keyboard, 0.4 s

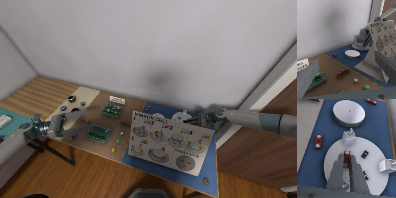R 256 760 459, -64 73 24, 29 -7 96, 13. L -355 598 388, 91 16 39, 41 -22 -88, 128. Base. Camera 1570, 0 74 67, 100 0 0

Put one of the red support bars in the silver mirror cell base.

R> f6 s1 x13
